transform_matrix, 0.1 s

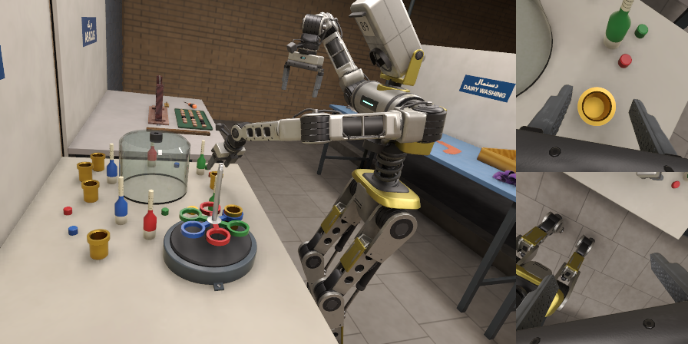R 326 -99 424, 0 0 -100, 76 -65 0, 110. L 572 -131 100, 29 -49 -82, -85 -52 0, 68. Base. Camera 645 1006 571, -18 -90 -39, -98 13 16
right matrix: 0.647 0.762 0.001 0.326 0.762 -0.647 -0.001 -0.099 0.000 0.002 -1.000 0.424; gripper: 0.110
left matrix: 0.428 -0.855 0.293 0.572 -0.700 -0.519 -0.490 -0.131 0.571 0.005 -0.821 0.100; gripper: 0.068
base: 0.000 0.000 0.000

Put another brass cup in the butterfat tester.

right matrix: 0.648 0.762 0.001 0.327 0.762 -0.648 -0.001 -0.099 0.000 0.001 -1.000 0.425
left matrix: 0.427 -0.854 0.296 0.573 -0.699 -0.520 -0.492 -0.132 0.574 0.003 -0.819 0.099
